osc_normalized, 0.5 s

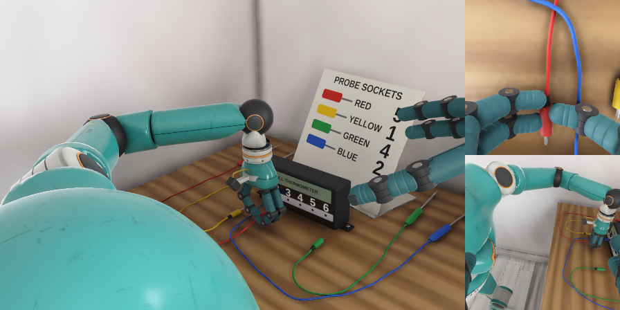R 332 -60 354, -24 87 -42, 94 32 13, 126, tips 0 -75 146, 12 74 147, -12 74 147. L 481 351 16, 0 -3 -100, -6 100 -3, 3, tips 0 14 129, 12 -5 130, -12 -7 130. Camera -27 -306 545, 51 76 -41, 81 -58 -6

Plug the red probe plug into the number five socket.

[0.000, 0.001, 0.000, 0.000, 0.000, 0.000, -1.00, 0.000, 0.000, 0.000, 0.000, 0.000, 0.000, 0.000, 0.000, 0.000, 0.210, -0.362, 0.120, -0.357, -0.050, 0.001, 1.00, 0.000, 0.000, 0.000, 0.000, 0.000, 0.000, 0.000, 0.000, 0.000]
